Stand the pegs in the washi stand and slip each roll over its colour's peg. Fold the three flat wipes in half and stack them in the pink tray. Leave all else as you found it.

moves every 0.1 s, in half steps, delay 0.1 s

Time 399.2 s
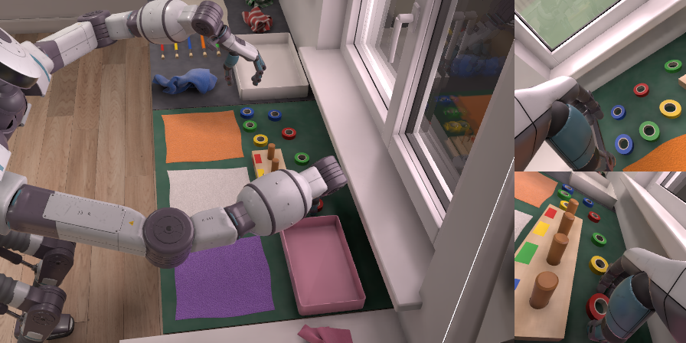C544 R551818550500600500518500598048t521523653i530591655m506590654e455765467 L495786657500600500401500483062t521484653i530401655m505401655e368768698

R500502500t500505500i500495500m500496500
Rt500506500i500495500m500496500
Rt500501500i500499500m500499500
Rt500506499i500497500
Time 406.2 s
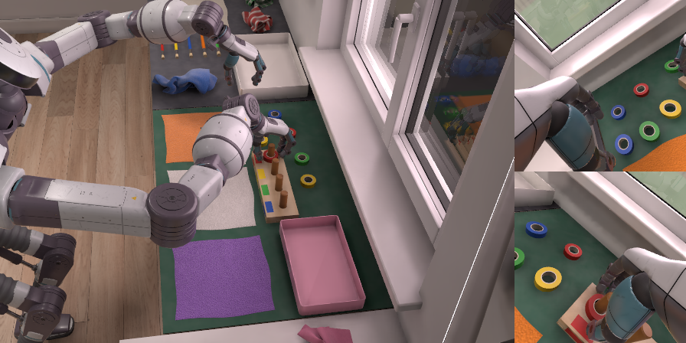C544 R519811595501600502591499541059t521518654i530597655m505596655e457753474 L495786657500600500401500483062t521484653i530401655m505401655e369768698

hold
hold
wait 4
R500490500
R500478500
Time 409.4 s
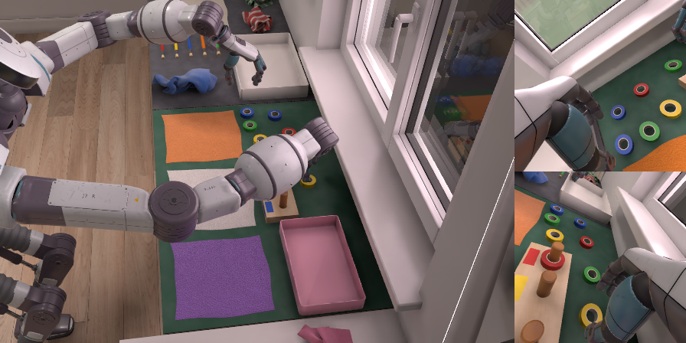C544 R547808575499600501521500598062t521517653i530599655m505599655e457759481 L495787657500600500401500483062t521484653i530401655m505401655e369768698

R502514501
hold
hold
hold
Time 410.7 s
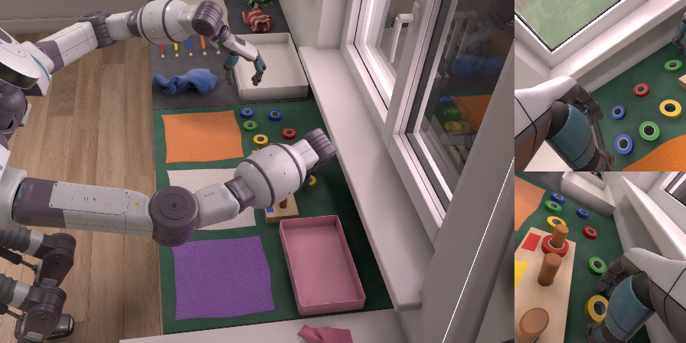C544 R548817575500600500522500598062t521517653i530599655m505599655e456764482 L495786657500600500401500483062t521484653i530401655m505401655e369768698

hold
hold
Rt500506500i500496500m500496500
Rt500507500i500495500m500495500
Rt500506500i500495500m500495500
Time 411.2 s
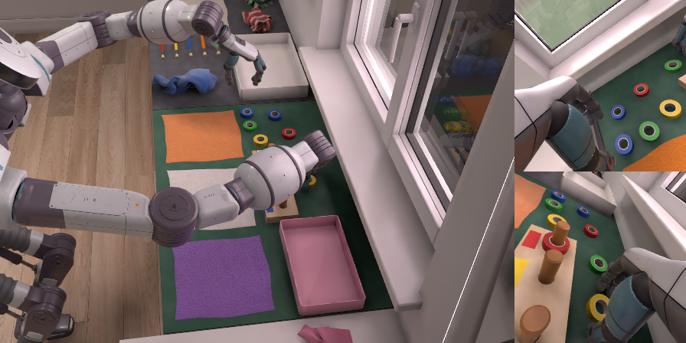C544 R548818575500600500522500598057t521520654i530597655m505597655e456764482 L495786657500600500401500483062t521484653i530401655m505401655e369768698

Rt500505500i500494500m500495500
Ri500494500m500495500
Rt500504500i500494500m500495500
Rt500504500i500494500m500495500
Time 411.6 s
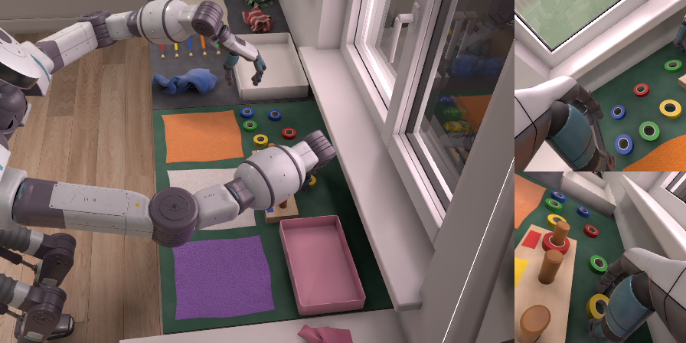C544 R548818575500600500522500598045t522525654i530590655m505590655e456764482 L495786657500600500401500483062t521484653i530401655m505401655e369768698

Rt500505500i500494500m500495500
Rt500502499i500498499m500499499
Rt500507498i500496498m500499499
Rt501513497i499493498m501497499
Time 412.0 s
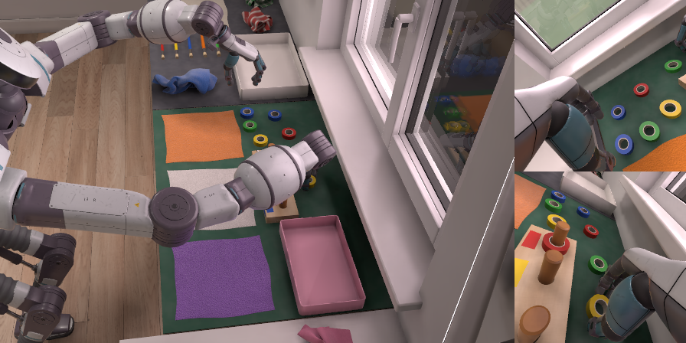C544 R548818575500600500522500598042t522526654i530587655m505588654e456764482 L495786657500600500401500483062t521484653i530401655m505401655e369768698

Rt501516497i499491498m501495499
hold
Rt501514498
hold
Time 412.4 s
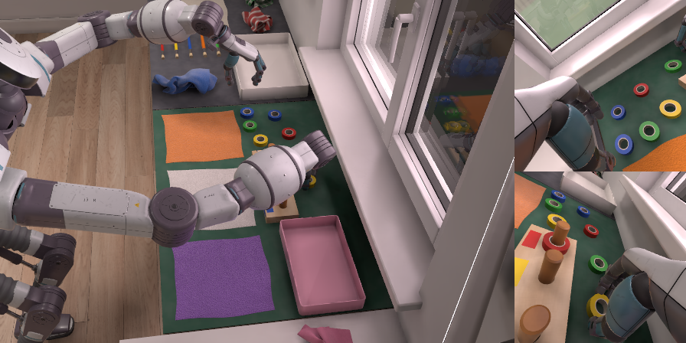C544 R548818575500600500522500598039t522528653i530587654m506588654e456764482 L495786657500600500401500483062t521484653i530401655m505401655e369768698

hold
R500490500
R500480500
R500466500
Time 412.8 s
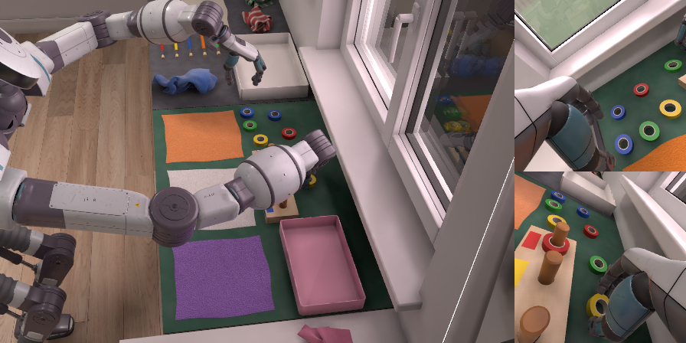C544 R548816575500600500522500598039t522528653i530587654m506588654e456763482 L495787657500600500401500483062t521483653i530401655m505401655e369768698

R498454499
R494438500500504500500e505466485
R485430502500508500500e506460473
R470430503500516500500
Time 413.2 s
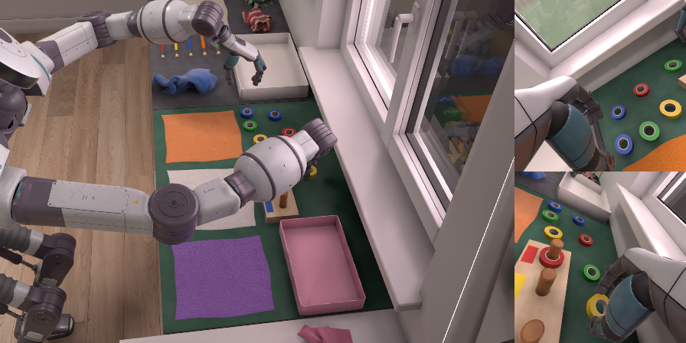C544 R546804575500600500525500597039t522528653i530587654m506588654e457757478 L495786657500600500401500483062t521484653i530401655m505401655e368768698

R457438504499526502500
R458454502499530502500
R465472504500530500500
R469488505500532500500
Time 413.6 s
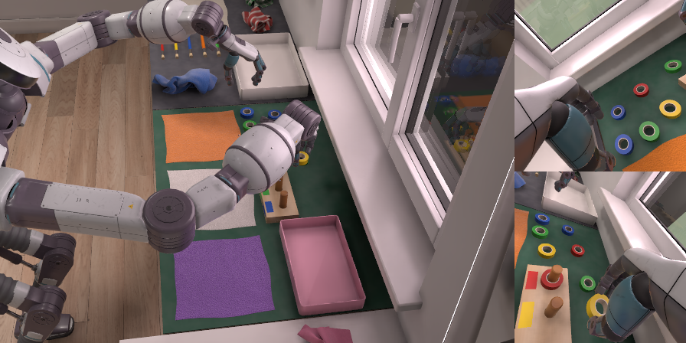C544 R537794575500600499544501590039t522528653i530587654m506588654e456751466 L495786657500600499401500483062t521484653i530401655m505401655e368768698

R473492506502532499500e496478465
R476494503502532499500e498474472
R474496504500532500500
R474498504500532500500
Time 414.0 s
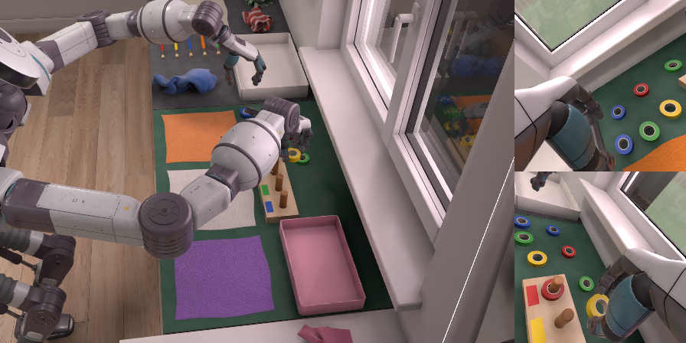C544 R532792576501600500565500576039t522528653i530587654m506588654e456746460 L495787657500600500401500483062t521484653i530401655m505401655e368768698

R474496504500532500500
R474500504498532499500
R473498506498532499500
R475496505501530498500
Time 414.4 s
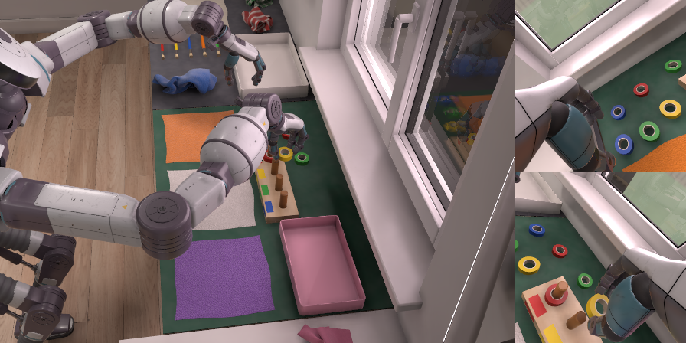C544 R526792577501600499581500558039t522528653i530587654m506588654e455743458 L495786657500600500401500483062t521484653i530401655m505401655e369768698

R476498503501528498500e502484507
R480504502498524499500e501486509
R486508504498518499500e501492509
R493516504
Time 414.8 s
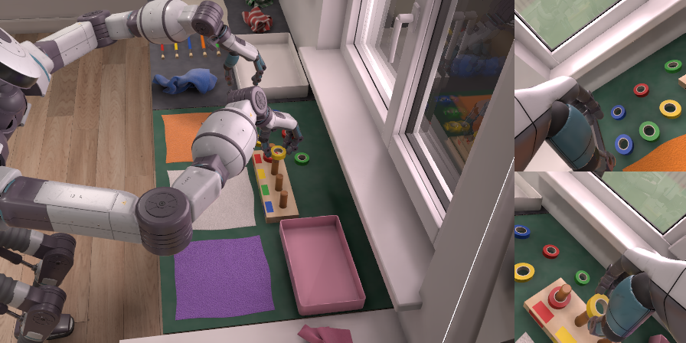C544 R522793578502600499590499543039t522528653i530587654m506588654e456741459 L495786657500600500401500483062t521484653i530401655m505401655e369768698

R498518501
R498512499499500502500
hold
R500500500500500500500
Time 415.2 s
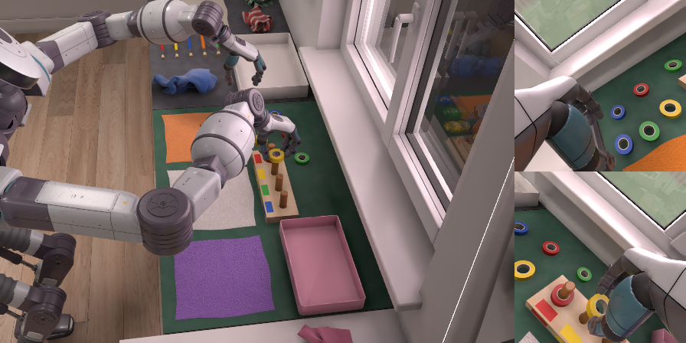C544 R521795578501600499591499542039t522528653i530587654m506588654e456742460 L495786657500600500401500483062t521484653i530401655m505401655e369768698

hold
hold
R500506500
R500510500
R500512500500502500500
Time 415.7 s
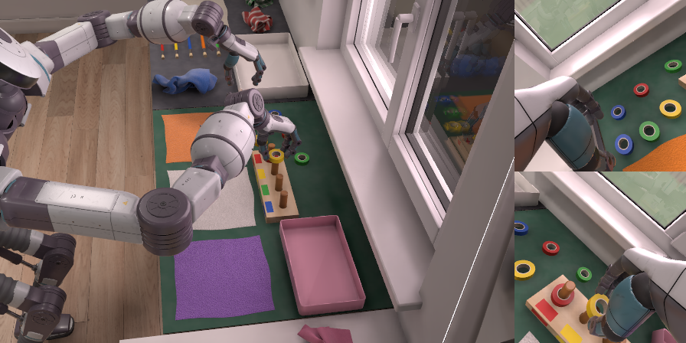C544 R521796578501600499591499542039t522528653i530587654m506588654e456743460 L495786657500600500401500483062t521484653i530401655m505401655e369768698

R500512500
R500514500
R500514500
R500514500
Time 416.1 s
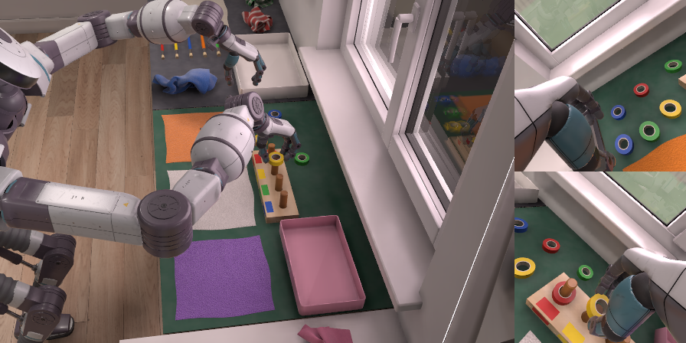C544 R521799578501600499591499541039t522528653i530587654m506588654e456745460 L495786657500600500401500483062t521484653i530401655m505401655e369768698

R500516500
R500522500
R500528500
R500532500e501508504
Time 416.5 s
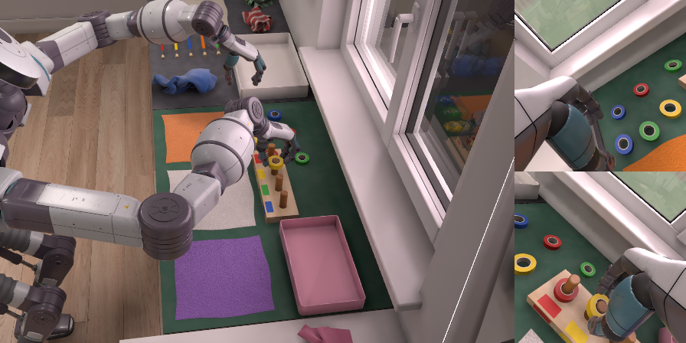C544 R521804578501600499591499541039t522528653i530587654m506588654e456748460 L495786657500600500401500483062t521484653i530401655m505401655e369768698

R500530500
R500524500
R500522500
R500516500
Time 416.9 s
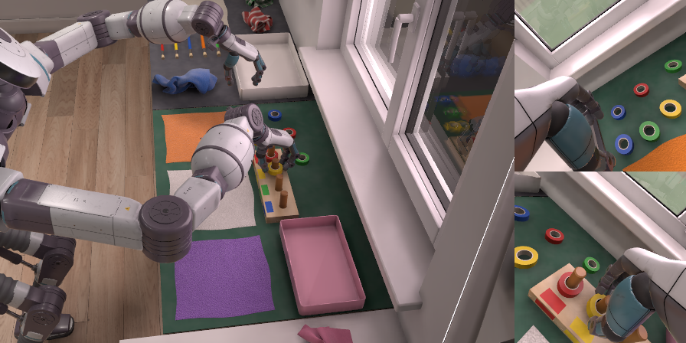C544 R522809578501600499591499541039t522528653i530587654m506588654e456750460 L495786657500600500401500483062t521484653i530401655m505401655e368768698

R500512500
R500508500
hold
hold
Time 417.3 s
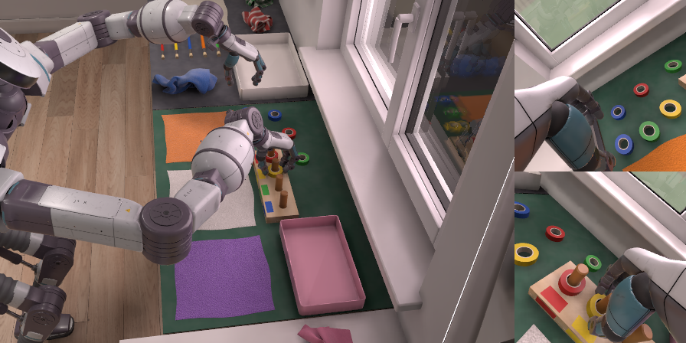C544 R522811578501600499591499541041t522527653i530587654m506588655e455751460 L495786657500600500401500483062t521484653i530401655m505401655e368768698

Rt500507499i500496499m500497499
Rt500499500i500499500m500499500
Ri500501500m500501500
Rt500499500
Ri500501500m500501500
Rt500499500i500501500m500501500
Rt500494500i500505500m500505500
Rt500490500i500510500m500510500
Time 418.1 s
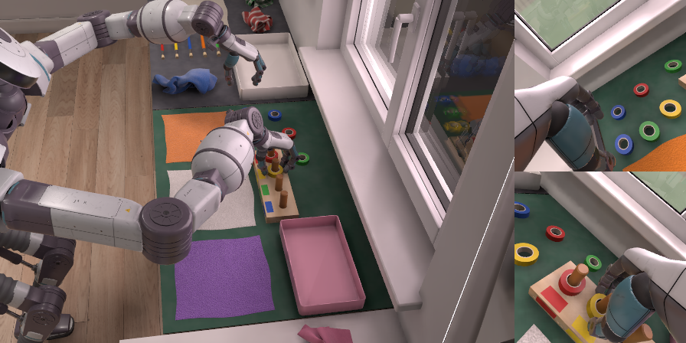C544 R522811578501600499591499541044t521526653i530589655m506590655e455751460 L495786657500600500401500483062t521484653i530401655m505401655e368768698

Rt500487500i500509500
Rt500490500
Rt500493500m500501500
hold
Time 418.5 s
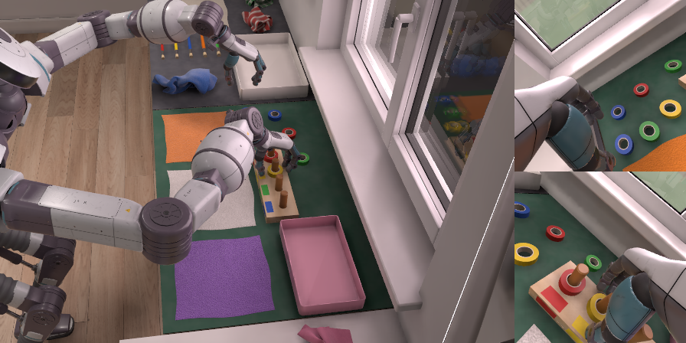C544 R522811578501600499591499541066t521513653i530599655m506600655e455751460 L495786657500600500401500483062t521484653i530401655m505401655e368768698

Rt500499500
Rt500501500i500499500m500499500
Rt500509500i500496500m500497500
Rt501515499i500492499m500496499
R500500500t501517499i500492499m500496499
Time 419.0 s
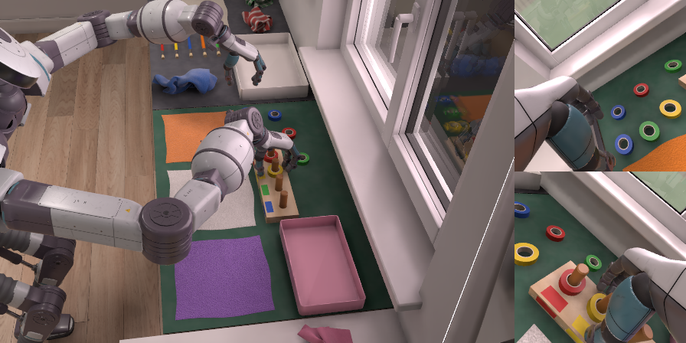C544 R521811578501600499591499541057t522519653i530595654m506597655e455751460 L495786657500600500401500483062t521484653i530401655m505401655e368768698

R500496500t500498500i500504500m500502500
R500486500
R500472500
R500458500
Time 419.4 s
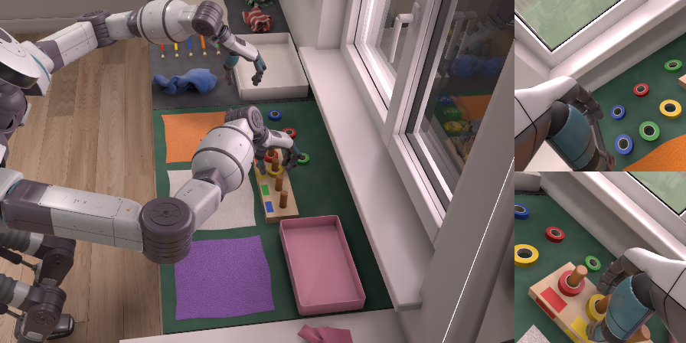C544 R521808578501600499591499541060t521518653i530598654m506599654e455750460 L495787657500600500401500483062t521484653i530401655m505401655e368768698

R500444500e502466501
R502432501e503458505
R505436506499494502500e501464504
R510452514499484502500
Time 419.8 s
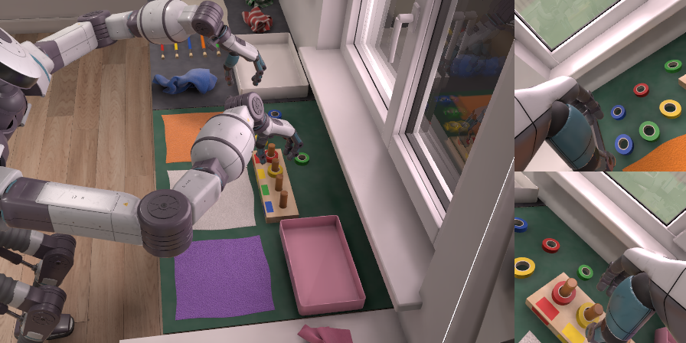C544 R522795579501600499590500543061t521517653i530598654m506599654e456742460 L495786657500600500401500483062t521484653i530401655m505401655e369768698

R515474519500476500500
R521490521500472500500
R520500523500468500500
R520500525502468501500
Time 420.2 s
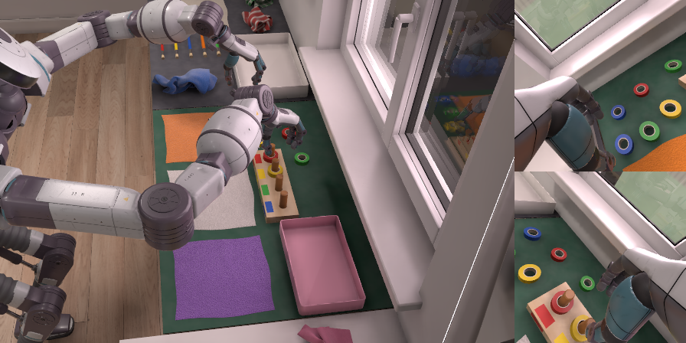C544 R526792583501600498580500560061t521517653i530598654m506599654e456743464 L495787657500600500401500483062t521484653i530401655m505401655e369768698

R520502525502468501500
R522502525502468501500
R522502525501466502500
R522502525501466502500e504508541
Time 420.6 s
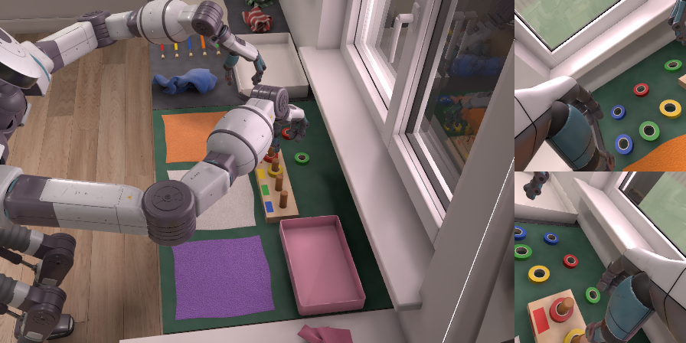C544 R530792589500600499563501578061t521517653i530598654m506599654e457746471 L495786657500600500401500483062t521484653i530401655m505401655e369768698

R522504525500468500500e503510545
R520504523500468500500e502514549
R520510523502470501500
R528516525502472501500
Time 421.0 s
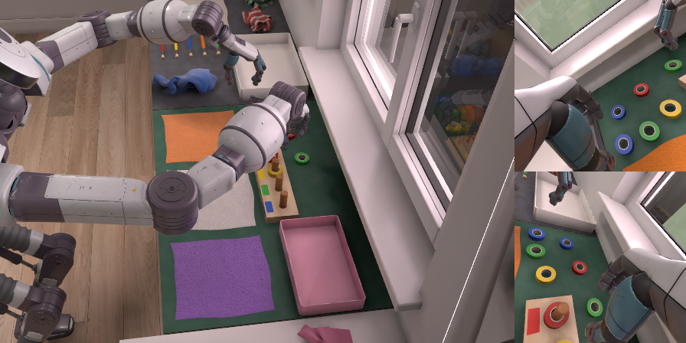C544 R534793594500600500542500591061t521517653i530598654m506599654e457749481 L495786657500600500401500483062t521484653i530401655m505401655e369768698

R532534526500478500500
R536552526498486499500
R534558519499492498500
R523556513e495516544
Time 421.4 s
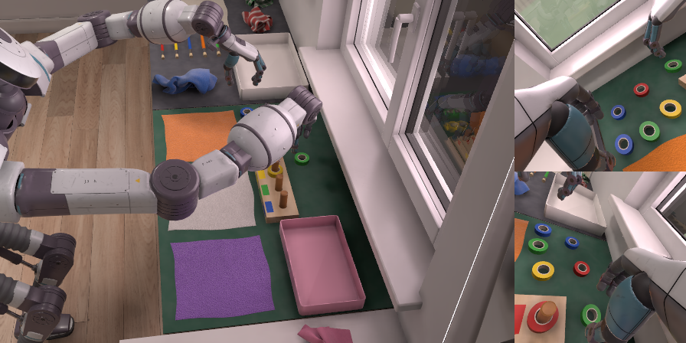C544 R542802599499600499530501595061t521517653i530599654m506599654e456754497 L495787657500600500401500483062t521484653i530401655m505401655e369768698

R515544507e497504524
R508530500501500498500e501500511
R504518499
hold
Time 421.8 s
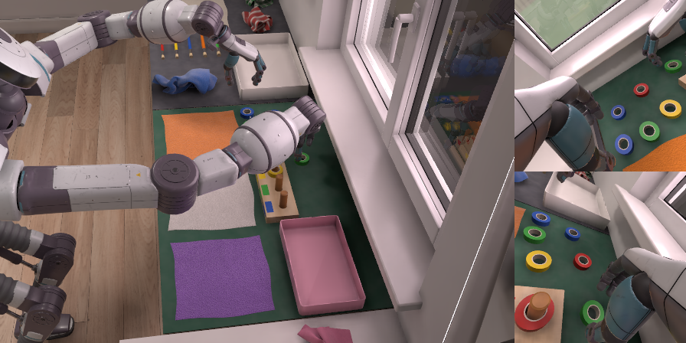C544 R544810600500600500530500595061t521517653i530599654m506599654e455755501 L495787657500600500401500483062t521484653i530401655m505401655e369768698

hold
hold
R500508500
R500516500
R499520502
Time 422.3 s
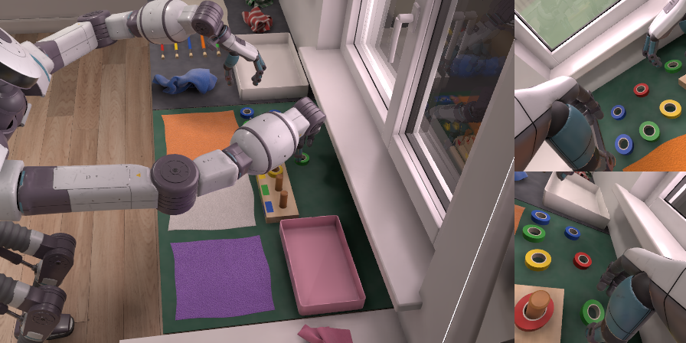C544 R544811600500600500530500595061t521517653i530599654m506599654e455756501 L495786657500600500401500483062t521484653i530401655m505401655e369768698

R502520501
R500520500
R500520500
R500518500
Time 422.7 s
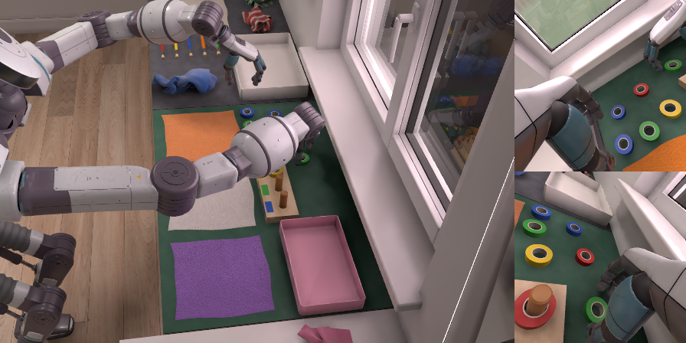C544 R544815600500600500530500595061t521517653i530599654m506599654e455759502 L495786657500600500401500483062t521484653i530401655m505401655e369768698

R500516500
hold
hold
hold
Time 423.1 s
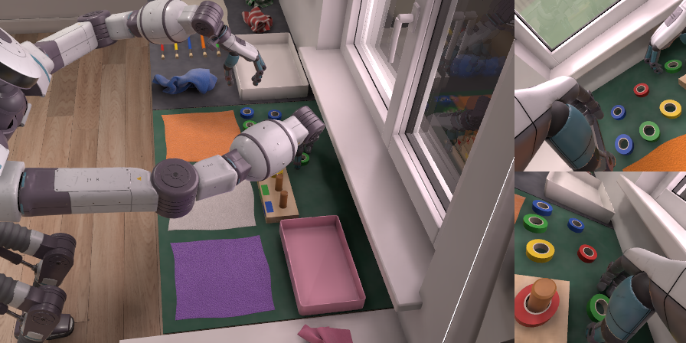C544 R544818600500600500530500595061t521517653i530599654m506599654e455760502 L495787657500600500401500483062t521484653i530401655m505401655e369768698

Rt500504500i500497500m500496500
Rt500506500i500495500m500495500
Rm500495500
Rt500504500i500496500m500495500
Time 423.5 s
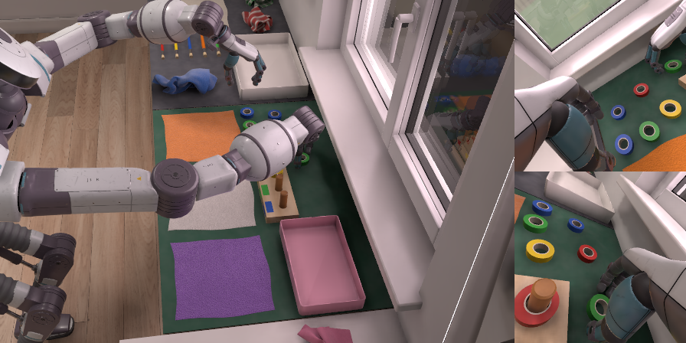C544 R544818600500600500530500595052t522522653i530594654m506594654e455760502 L495786657500600500401500483062t521484653i530401655m505401655e369768698

Rt500504500i500496500m500495500
Ri500496500m500495500
Rt500504500i500496500m500495500
Rt500504500i500496500m500495500
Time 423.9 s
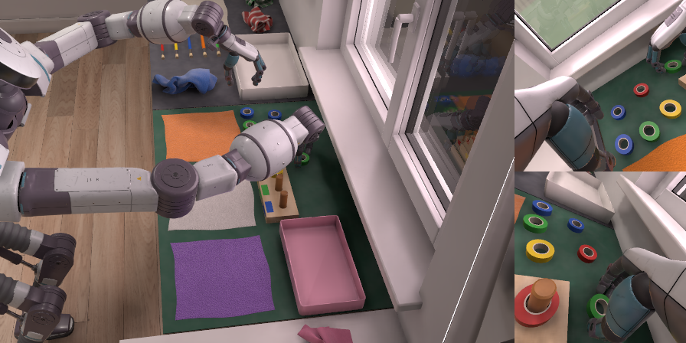C544 R544818600500600500530500595043t522526653i530589654m506589655e455760502 L495786657500600500401500483062t521484653i530401655m505401655e369768698

Rt500499500i500496500m500501500
Rt500501499i500501500m500499499
Rt500507499i500498500m500497499
Rt501513498i500495499m500495499
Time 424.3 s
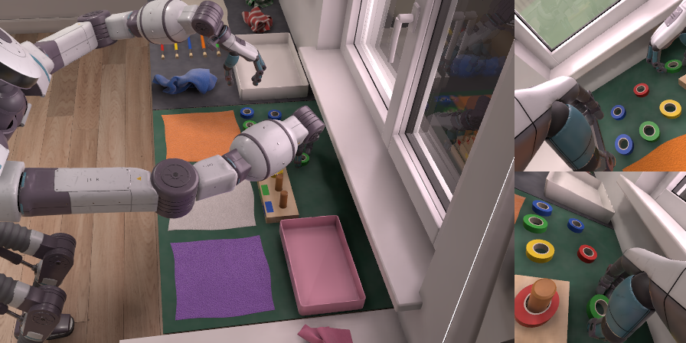C544 R544818600500600500530500595042t522526653i530588654m506588654e455760502 L495786657500600500401500483062t521484653i530401655m505401655e369768698

Rt501515498i500492499m500494499
Ri500492498
Rt500514497i500492498m501493498
Rt500509499i499495499m501495499
Rt500510498
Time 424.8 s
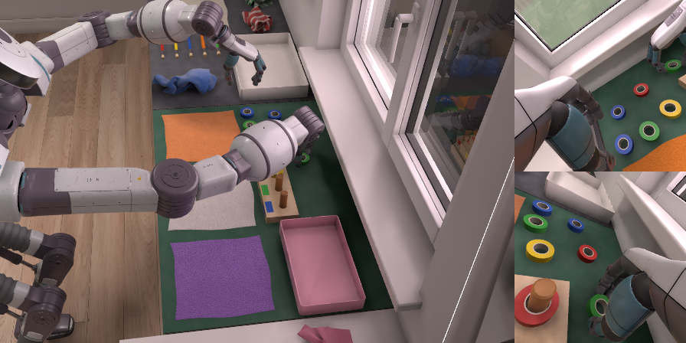C544 R544818600500600500530500595040t522527653i530587654m506587655e455760502 L495786657500600500401500483062t521484653i530401655m505401655e369768698

hold
Ri500495499
R502496501
R500488500
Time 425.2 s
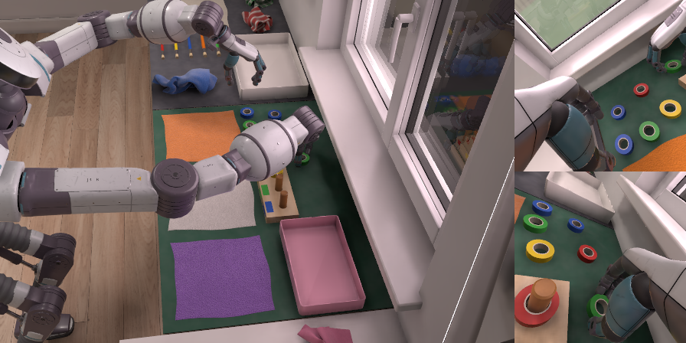C544 R544818600500600500530500595040t522527653i530587654m506588655e455760502 L495786657500600500401500483062t521484653i530401655m505401655e369768698

R500474500
R501458498
R497444495500502500500e504466480
R488432490500506500500e510460461
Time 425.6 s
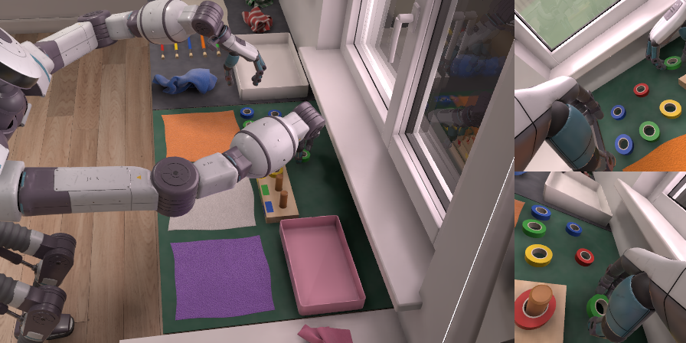C544 R544811600500600500530500595040t522527653i530587654m506588655e455755500 L495787657500600500401500483062t521484653i530401655m505401655e369768698

R479428481500510500500e511460438
R470434468502516501500i500494499m500494498e511460416
R466446460502522501500t501512498i500493499e506464406
R468462455502526501500t501513498i500492499m500493498e501472408
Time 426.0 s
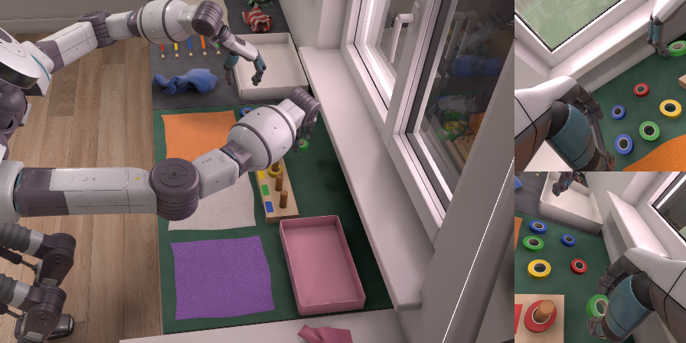C544 R539797595501600500539500592040t522527653i530587654m506588655e457747483 L495787657500600499401500483062t521484653i530401655m505401655e368768698

R472478454502528501500t501514497e498472418
R479490454501530502500i499492498
R481496454499532502500
R481498452499534502500
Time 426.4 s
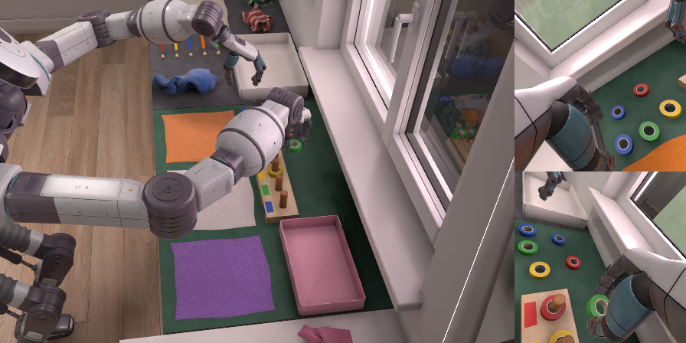C544 R533792585501600501559499581039t522527653i530587655m506587655e457741467 L495786657500600499401500483062t521484653i530401655m505401655e368768698

R482498450500534500500
R484498451500532500500
R483500453500532500500e490474457
R483498453499532502500
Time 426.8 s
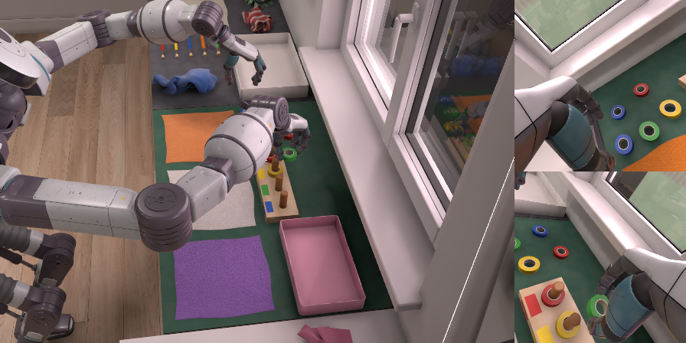C544 R529792575501600501577499564039t522527653i530587654m506587655e454736455 L495786657500600499401500483062t521484653i530401655m505401655e368767698

R481498452499532502500
R482502455498530501500
R485502462498526499500
R488504469500522500500
